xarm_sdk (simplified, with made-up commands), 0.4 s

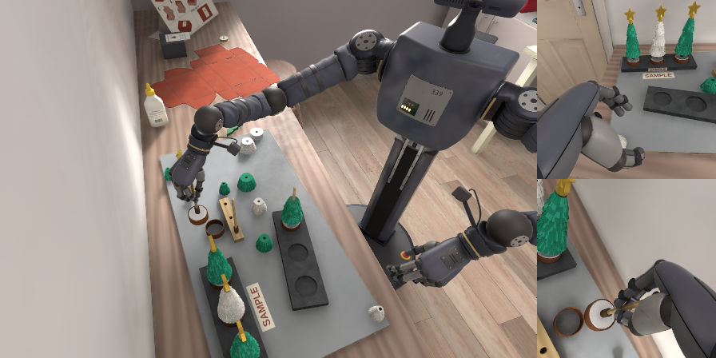R 715 -330 179, 1 0 -100, 100 8 1, 0, tips 15 36 124, 24 50 125, 6 52 126, -10 41 63, -21 40 57. L 518 190 200, -1 -50 -87, -100 9 -4, 56, tips 15 -11 124, 24 -82 126, 7 -82 126, -10 -40 65, -21 -39 60. Base. Camera 986 184 883, -49 -43 -75, -67 74 1
right.set_servo_cartesian([714.7, -329.9, 179.4, 179.2, 0.0, 94.4])
right.set_gripper_position(4)
right.move_thumb(15.4, 36.0, 124.5)
right.move_index(23.8, 50.3, 125.2)
right.move_middle(6.3, 52.4, 125.8)
right.move_ring(-9.6, 40.9, 63.3)
right.move_little(-20.9, 39.6, 57.1)
left.set_servo_cartesian([518.2, 190.1, 199.5, -177.6, -29.9, -96.2])
left.set_gripper_position(493)
left.move_thumb(14.9, -11.4, 123.9)
left.move_index(23.9, -82.1, 125.6)
left.move_middle(6.5, -82.0, 125.7)
left.move_ring(-9.5, -40.3, 65.5)
left.move_little(-21.0, -39.3, 59.5)
base.move(0.0, 0.0, 0.0)

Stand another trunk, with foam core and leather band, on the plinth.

right.set_servo_cartesian([727.1, -236.3, 217.8, 179.3, 0.0, 94.5])
right.set_gripper_position(0)
right.move_thumb(15.5, 38.6, 123.8)
right.move_index(23.3, 50.3, 125.5)
right.move_middle(6.2, 50.6, 125.0)
right.move_ring(-9.7, 41.1, 63.1)
right.move_little(-20.5, 39.6, 57.0)
left.set_servo_cartesian([519.1, 189.7, 198.7, -177.7, -30.0, -96.0])
left.move_index(23.9, -82.2, 125.6)
left.move_middle(6.5, -82.1, 125.7)
left.move_little(-21.6, -39.3, 59.7)
